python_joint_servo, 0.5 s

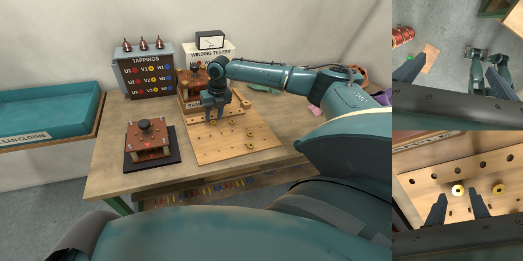R joints 68 57 -77 88 79 -84 44, 490 -348 58, 0 1 -100, -24 -97 -1, 40. L joints 0 115 17 117 120 -93 32, 332 365 313, 0 0 -100, 0 -100 0, 110. Torso joints 387. Base. Head -30 48. Camera 98 -39 514, 58 -34 -74, -50 -87 0
right.servo_j([1.195, 1.002, -1.342, 1.532, 1.382, -1.473, 0.762])
right.gripper.move(0.040)
left.servo_j([0.005, 1.999, 0.296, 2.050, 2.087, -1.618, 0.558])
left.gripper.move(0.110)
torso.move(0.387)
base.move(0.000, 0.000, 0.000)
head.move(-0.522, 0.832)

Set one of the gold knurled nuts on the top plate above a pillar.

right.servo_j([1.169, 0.990, -1.350, 1.513, 1.366, -1.445, 0.751])
